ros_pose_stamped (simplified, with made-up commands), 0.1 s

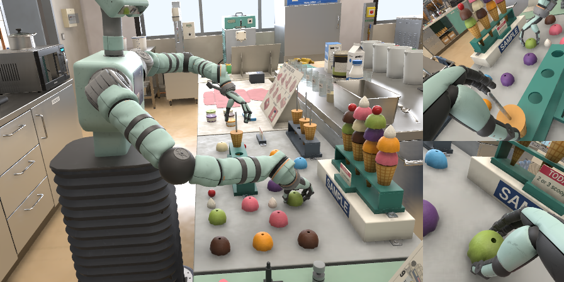R 578 -236 818, -10 36 -93, 97 25 0, 46, tips 13 8 105, 18 66 105, 3 67 105. L 435 117 978, -15 -28 -95, -88 48 -1, 68, tips 13 1 105, 18 -79 105, 3 -79 105. Base. Camera 317 -1215 1398, 1 94 -35, 100 -3 -6
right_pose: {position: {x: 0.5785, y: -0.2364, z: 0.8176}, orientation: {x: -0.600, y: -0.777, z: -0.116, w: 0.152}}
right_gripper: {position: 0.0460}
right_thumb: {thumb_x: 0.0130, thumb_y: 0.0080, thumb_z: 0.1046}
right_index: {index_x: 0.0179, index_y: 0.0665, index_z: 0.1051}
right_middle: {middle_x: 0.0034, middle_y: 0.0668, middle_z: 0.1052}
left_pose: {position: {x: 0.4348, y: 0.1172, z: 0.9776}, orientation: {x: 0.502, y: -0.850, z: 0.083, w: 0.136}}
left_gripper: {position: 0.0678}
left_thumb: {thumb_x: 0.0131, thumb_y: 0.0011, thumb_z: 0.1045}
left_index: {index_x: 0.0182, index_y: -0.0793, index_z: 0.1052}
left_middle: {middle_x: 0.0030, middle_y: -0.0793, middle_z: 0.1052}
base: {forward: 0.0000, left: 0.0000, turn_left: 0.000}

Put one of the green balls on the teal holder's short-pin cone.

right_pose: {position: {x: 0.5778, y: -0.2353, z: 0.8368}, orientation: {x: -0.600, y: -0.777, z: -0.116, w: 0.152}}
right_gripper: {position: 0.0312}
right_thumb: {thumb_x: 0.0139, thumb_y: 0.0230, thumb_z: 0.1036}
right_index: {index_x: 0.0177, index_y: 0.0577, index_z: 0.1041}
right_middle: {middle_x: 0.0035, middle_y: 0.0599, middle_z: 0.1042}
left_pose: {position: {x: 0.4348, y: 0.1163, z: 1.0322}, orientation: {x: 0.502, y: -0.850, z: 0.083, w: 0.138}}
left_thumb: {thumb_x: 0.0132, thumb_y: 0.0005, thumb_z: 0.1044}
left_index: {index_x: 0.0181, index_y: -0.0789, index_z: 0.1051}
left_middle: {middle_x: 0.0031, middle_y: -0.0786, middle_z: 0.1052}
base: {forward: 0.0001, left: 0.0001, turn_left: 0.000}
